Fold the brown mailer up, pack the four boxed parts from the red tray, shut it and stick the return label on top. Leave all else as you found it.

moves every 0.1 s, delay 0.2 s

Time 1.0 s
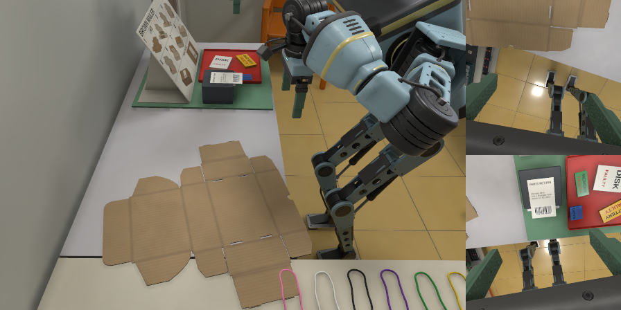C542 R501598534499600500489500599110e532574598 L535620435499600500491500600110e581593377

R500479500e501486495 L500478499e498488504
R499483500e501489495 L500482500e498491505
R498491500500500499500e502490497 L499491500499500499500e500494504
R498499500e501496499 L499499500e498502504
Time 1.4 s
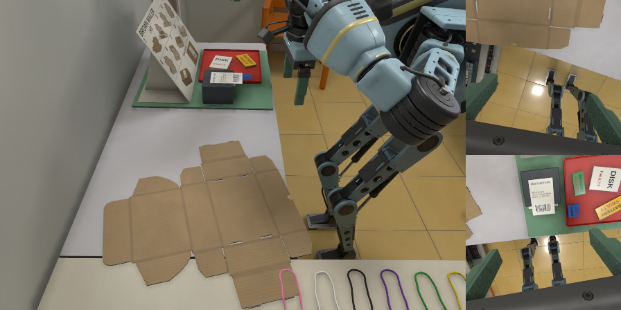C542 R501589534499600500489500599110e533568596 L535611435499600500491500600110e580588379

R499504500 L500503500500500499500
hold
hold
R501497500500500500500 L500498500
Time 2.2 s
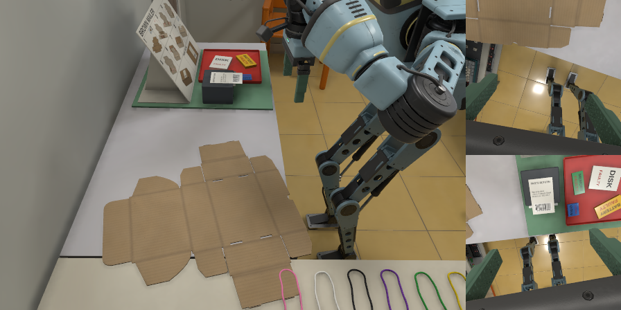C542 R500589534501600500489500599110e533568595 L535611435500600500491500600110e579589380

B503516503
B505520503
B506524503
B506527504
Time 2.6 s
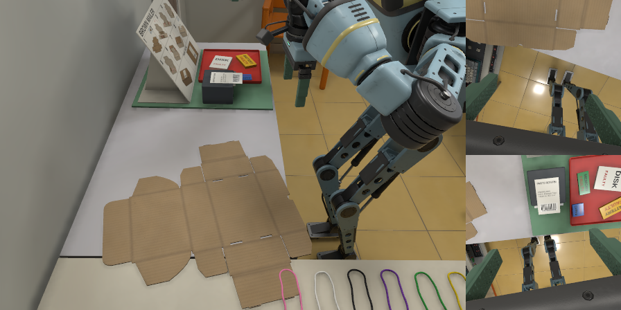C542 R500588527500600500489500599110e532568588 L535611428500600500491500600110e579589373

B507530505
B507532505
B508535505
B508536506
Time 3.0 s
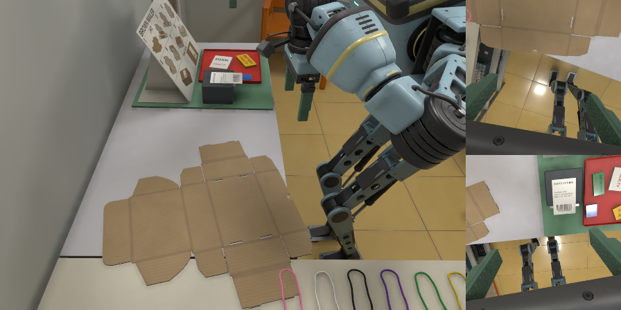C542 R498589512500600500487500599110e529568573 L534611413500600500489500599110e580589359

B509537506
R500500500 B509538506
B509538506
B508537506
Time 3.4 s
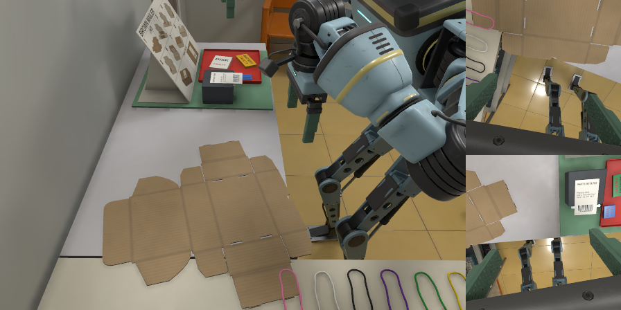C542 R496589493500600500485500599110e526568555 L534611395500600500487500599110e580589342

B508536506
B508534505
B508532505
B507529505
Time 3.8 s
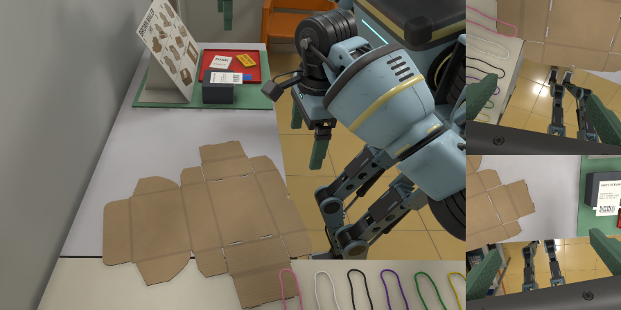C542 R494589474500600500484500599110e523568537 L534611377500600500486500599110e581589325

B506526504
B505522503
B504518503
B503513502
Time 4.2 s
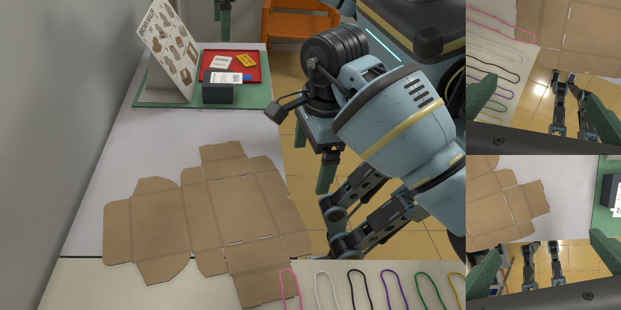C542 R493589461500600500483500598110e521568524 L534611364500600500485500599110e582589313

B502509502
B501505501
hold
hold
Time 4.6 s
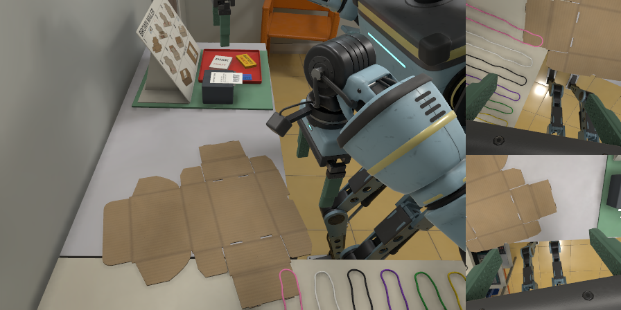C542 R493589456500600500482500598110e521568519 L534611359500600500484500599110e583589308

hold
hold
hold
R499521495500499500460e501500505 L491514508500499500460e496496502
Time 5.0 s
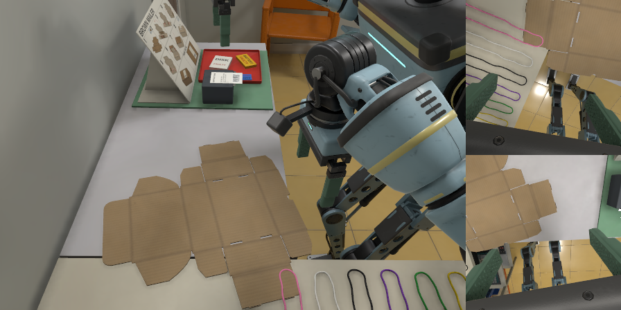C542 R493589456500600500482500598110e521568519 L534611360500600500484500599110e583589308

R499542491500499500460e501500508 L482529516500499500460e492491505
R498551490500499500460e501501506 L477535519500498500460e487492508
R498548490500499500460e498508502 L477534519500498500460e483501510
R499549489500498500460e495518499 L478534518500498500460e481509512
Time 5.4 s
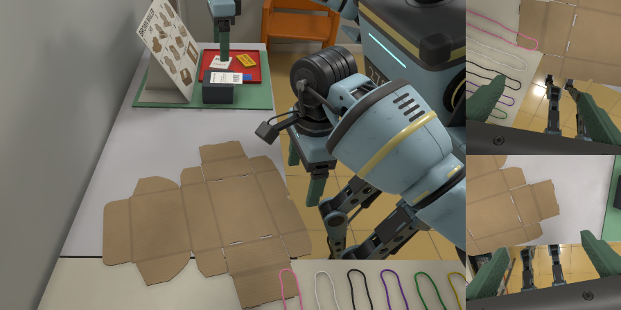C542 R492603453500600500481500598076e521568521 L528621365500600500482500598077e579586310

R499550488499498500460 L478535519500499500460e480513513
R499547489499499501460 L478533519500499501460
R499550490500499500467 L479535519500498500466
R499548489 L479534518
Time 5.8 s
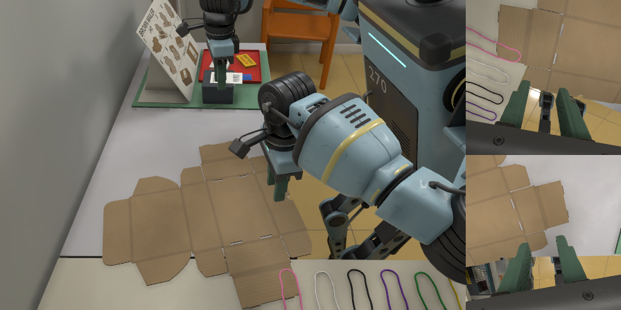C542 R492625448500600500479500598018e519577520 L519636373500600500480501598020e570591316

R498549489500499500500 L479534518500498501500
R499549489 L479535518
R499549490500498501500 L480536517500499501500
R499549492 L486539512500499500500
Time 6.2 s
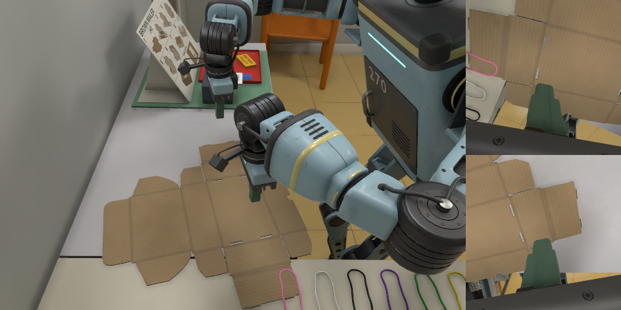C542 R491646443501600500478500597000e517588516 L509651381500600500477500597000e562598324

R499550495 L491542508
R500550498 L495543503
R500547499 L499541501
R500529500 L500525500
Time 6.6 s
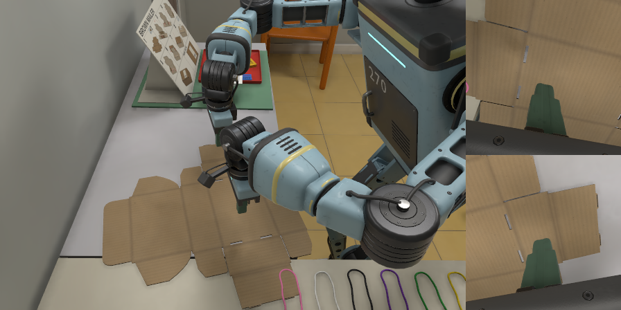C542 R491668441500600500476500597000e517599512 L505669385501600500476500597000e559607330

L500508500
R500499500
hold
R500502500 L500502499
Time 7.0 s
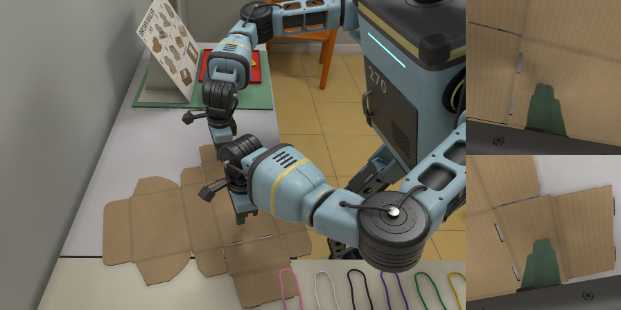C542 R491675441500600500476500597000e518603511 L505675385500600500476500597000e559611331

R497513499 L498513499
R496523498 L496523498
R497522498 L497522499
R498514501 L497513501
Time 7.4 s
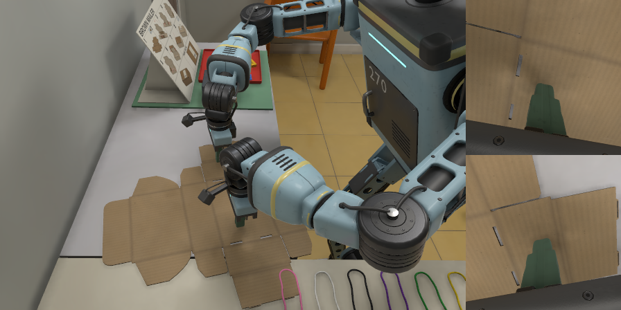C542 R490680440500600500476500597000e518606510 L504680385500600500476500597000e559613332

R499507513500504500500 L492507512500503500500
R500507526500508499500 L485507524500508500500
R499507534500510499500 L480507531500510500500
R499507535501510500500 L478507533501510500500e481501531
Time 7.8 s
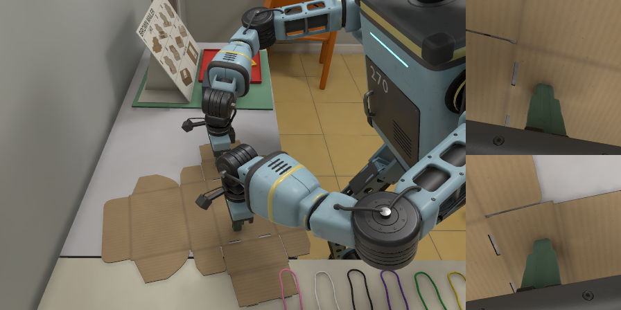C542 R490682444500600500482500598000e519607513 L501682388500600500481500598000e556614337

R500507535501510500500 L479507532501510500500
R500507535501510499500 L480507531500510500500
R499507535501510499500 L480507531500510500500
R499507533501509499500 L480507530500510500500
